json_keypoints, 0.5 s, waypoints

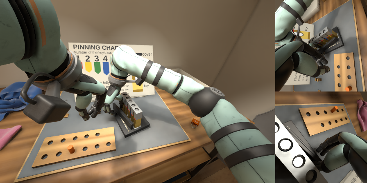R 582 -52 58, 14 -29 -95, -39 86 -32, 25, tips 13 21 105, 18 58 105, 4 59 105. L 451 22 179, 1 22 -98, -67 73 15, 3, tips 13 -31 105, 18 -47 105, 4 -47 105. Base. Head -16 17. Camera 257 -25 375, 78 -26 -57, -26 -96 9
{"right": {"points": [565.7, -17.3, 172.0, 591.0, -71.9, 65.7, 573.1, -32.8, 51.1], "thumb": [12.9, 20.5, 105.0], "index": [17.8, 58.3, 105.4], "middle": [3.9, 58.7, 105.5]}, "left": {"points": [449.4, -4.5, 296.2, 443.4, 30.2, 180.9, 458.9, 13.2, 177.3], "thumb": [12.7, -31.3, 104.6], "index": [17.8, -47.2, 105.3], "middle": [3.6, -47.2, 105.4]}, "base": [0.0, 0.0, 0.000], "head": [-0.275, 0.290]}

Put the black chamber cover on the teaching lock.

{"right": {"points": [565.6, -17.1, 170.7, 588.6, -66.5, 62.5, 575.5, -37.7, 51.7], "thumb": [12.9, 27.5, 105.0], "index": [17.8, 52.9, 105.4], "middle": [3.9, 52.9, 105.5]}, "left": {"points": [449.5, -4.5, 296.1, 443.5, 30.3, 180.8, 459.1, 13.3, 177.2], "thumb": [12.8, -31.1, 104.6], "index": [17.8, -46.6, 105.5], "middle": [3.7, -47.3, 105.4]}, "base": [0.1, 0.0, 0.000]}
